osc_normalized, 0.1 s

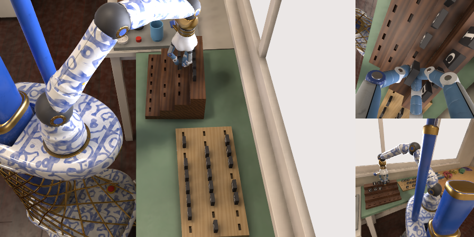R 328 427 180, -8 -3 -100, 94 33 -8, 7, tips 0 -16 147, 7 6 144, -5 6 144. Base. Camera 638 -535 1218, -19 55 -81, 94 33 1

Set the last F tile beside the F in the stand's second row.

[-0.006, 0.006, -0.060, 0.000, 0.000, 0.000, 1.00, 0.000, 0.000, 0.000, 0.000, 0.000, 0.000, 0.000, 0.000, 0.000, 0.000, 0.000, 0.000]
